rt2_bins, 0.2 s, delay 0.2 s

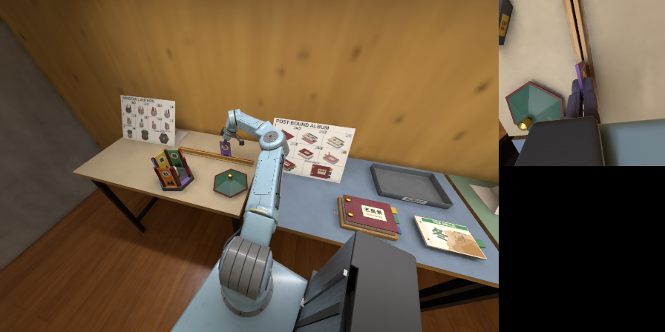R 536 -518 128, 41 10 -91, 26 -97 1, 3. Camera -17 114 739, 37 -62 -69, -86 -52 0

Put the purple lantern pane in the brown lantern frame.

0 129 131 149 129 128 123 255
